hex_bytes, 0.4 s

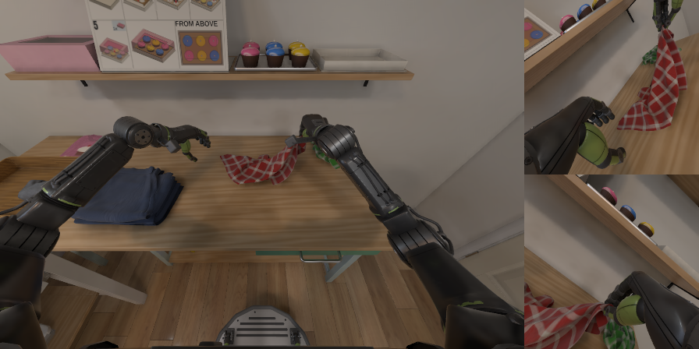R 146 354 532, -4 85 53, -7 -53 85, 0, tips 15 39 125, 19 53 126, 5 51 127, -12 47 121, -28 49 109. L -221 395 498, 14 96 24, -50 28 -82, 55, tips 15 -12 124, 21 -82 126, 4 -82 125, -12 -82 122, -27 -84 109. Base. Head 0 46. Camera 1431, 0 72 70, 100 0 0

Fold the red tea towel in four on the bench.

82382374A7878297E1FFF8008008008008008008008008008008008008008008008008008008008008006DC800800800800800800800800800800800800800800800800800800800800
